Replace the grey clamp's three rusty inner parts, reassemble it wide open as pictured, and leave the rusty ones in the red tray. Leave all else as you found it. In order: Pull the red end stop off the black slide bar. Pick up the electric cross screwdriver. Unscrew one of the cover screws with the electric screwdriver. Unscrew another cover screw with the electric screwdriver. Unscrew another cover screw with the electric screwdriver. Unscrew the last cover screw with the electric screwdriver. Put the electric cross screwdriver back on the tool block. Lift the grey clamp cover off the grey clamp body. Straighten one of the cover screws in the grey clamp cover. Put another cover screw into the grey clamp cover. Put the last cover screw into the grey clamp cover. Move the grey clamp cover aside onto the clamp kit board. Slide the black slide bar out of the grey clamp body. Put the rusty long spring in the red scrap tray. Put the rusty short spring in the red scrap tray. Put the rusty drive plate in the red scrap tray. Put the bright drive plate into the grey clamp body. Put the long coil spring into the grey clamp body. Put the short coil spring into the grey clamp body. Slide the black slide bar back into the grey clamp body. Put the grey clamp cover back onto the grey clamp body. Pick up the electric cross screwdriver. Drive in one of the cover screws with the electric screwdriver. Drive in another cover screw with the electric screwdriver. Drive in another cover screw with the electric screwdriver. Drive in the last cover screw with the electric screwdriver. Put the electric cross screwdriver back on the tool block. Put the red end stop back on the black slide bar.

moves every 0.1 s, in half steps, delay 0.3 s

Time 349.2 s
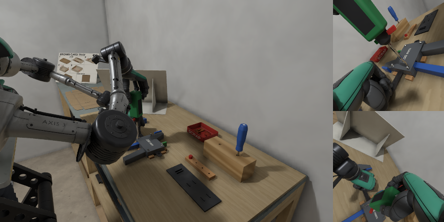C524 R469570438505600497544501590035t515521624i521571625m504571625r487571621l473566609e470558342 L467619454528596498404528510000t521456581i517449625m506457574r490460566l478462559e354548477

hold
hold
hold
hold
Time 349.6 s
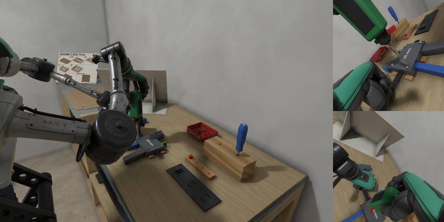C524 R469570438505600497544501590035t515521624i521571625m504571625r487571621l473566609e470558342 L467619454528596498404528510000t521456581i517449625m506457574r490460566l478462559e354548477

hold
hold
hold
hold
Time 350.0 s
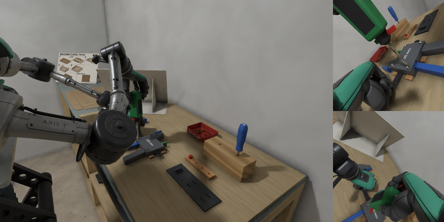C524 R469570438505600497544501590035t515521624i521571625m504571625r487571621l473566609e470558342 L467619454528596498404528510000t521456581i517449625m506457574r490460566l478462559e354548477

hold
hold
hold
R502504499500494500500
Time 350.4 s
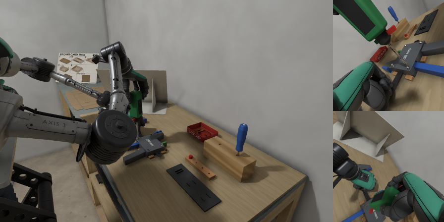C524 R469570438505600497544501590035t515521624i521571625m504571625r487571621l473566609e470558342 L467619454528596498404528510000t521456581i517449625m506457574r490460566l478462559e354548477

R502498499500486500500
R503498501500482500500
R503498501500482500500
R502498499500482500500
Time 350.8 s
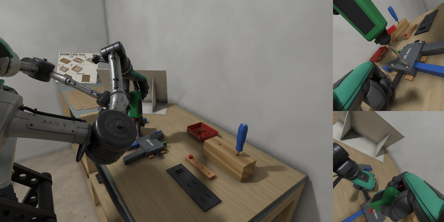C524 R469570437505600497542501591036t516521624i521571625m504571625r487571621l473566609e471558342 L467619454528596498404528510000t521456581i517449625m506457574r490460566l478462559e354548477

R502496499500484500500
R502494499500486500500 Li499496501
R500492500500486500500
R500492500500488500500
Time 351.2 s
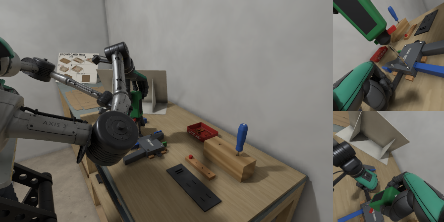C524 R469570437505600497530501595036t516521624i521571625m504571625r487571621l473566609e471557340 L467619454528596497404528510000t521456581i517450625m506457574r490460566l478462559e354548477

R501492502500488500500
R503494501501488502500
R502496499501488502500
R502498499500488500500
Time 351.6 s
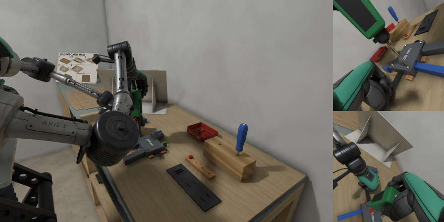C524 R469569437505600497521501598036t516521624i521571625m504571625r487571621l473566609e472557340 L467619454528596497404528510000t521456581i517449625m506457574r490460566l478462559e354548477

R502498499500490500500 Li500497500
R501498502500494500500 Li500499500
hold
hold
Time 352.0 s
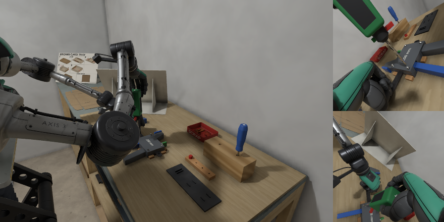C524 R469568437505600498512501599036t516521624i521571625m504571625r487571621l473566609e472557339 L467619454528596497404528510000t521456581i517449625m506457574r490460566l478462559e354548477

hold
R503490501500504500500 Li499497500
R505482502500508500500
R506484504500518500500
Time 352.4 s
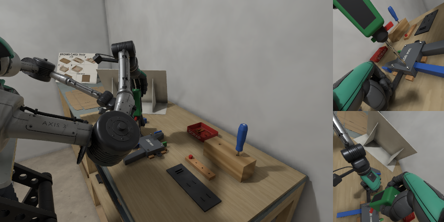C524 R469568437505600498509501600036t516521624i521571625m504571625r487571621l473566609e472557339 L467619454528596497404528510000t521456581i517450625m506457574r490460566l478462559e354548477

R507490506500526500500
R508494508500530500500 Li499497500
R510496509500532500500 Li499496500
R513498510500532500500
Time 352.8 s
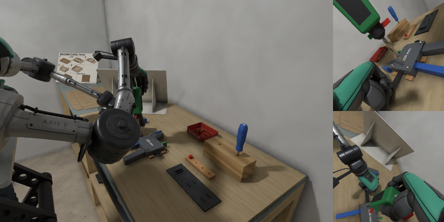C524 R470566437505600498516501599036t516521624i521571625m504571625r487571621l473566609e472556340 L467619454528596497404528510000t521456581i517450625m506457574r490460566l478462559e354548477

R519498513499526498500
R537502523497516499500
R550506533
R550506533
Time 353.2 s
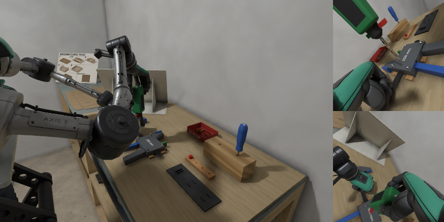C524 R471565439504600497538501593036t516521624i521571625m504571625r487571621l473566609e471555343 L467619454528596497404528510000t521456581i517450625m506457574r490460566l478462559e354548477

R537504525
R523500512
R509500505 Li499496501
R501500502502500499500
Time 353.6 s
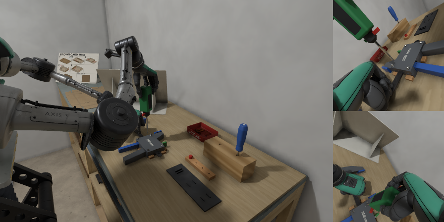C524 R480566444504600496544502590036t516521624i521571625m504571625r487571621l473566609e471552347 L467619454528596497404528510000t521456581i517450625m506457574r490460566l478462559e354548477

hold
Li499496501
R502496499503500501500e506496493
R500496500503498503500 Li499495501
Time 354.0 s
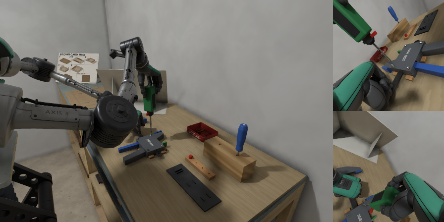C524 R483567446504600496544502590036t516521624i521571625m504571625r487571621l473566609e470551348 L467619454528596497404528510000t521456581i517450625m506457574r490460566l478462559e354548477

hold
R501498502t502540485i499477493
Li499497500
hold
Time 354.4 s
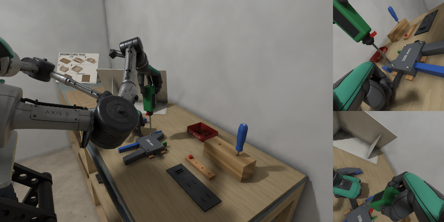C524 R482566445504600498544500590036t516521624i521571625m504571625r487571621l473566609e471551347 L467619454528596497404528510000t521456581i517449625m506457574r490460566l478462559e354548477

hold
R503504501
R503508501
R503514501 Li499496501
R500514500
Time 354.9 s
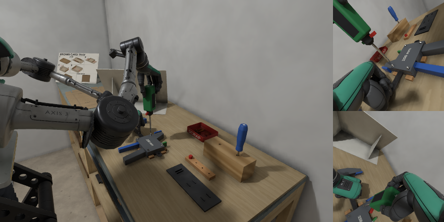C524 R482566446503600498543500590036t515521624i521571625m504571625r487571621l473566609e471551347 L467619454528596497404528510000t521456581i517450625m506457574r490460566l478462559e354548477

R500518500
R501518502
R502518504 Li499495501
R502518504
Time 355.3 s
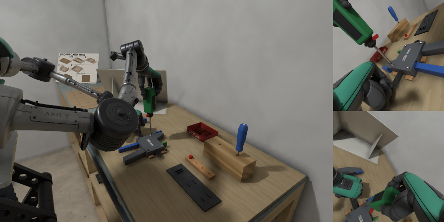C524 R482569446503600498543500590036t515521624i521571625m504571625r487571621l473566609e471552346 L467619454528596497404528510000t521456581i517450625m506457574r490460566l478462559e354548477

R503518501
R503518497
R506518495 Li499497500
R509518496
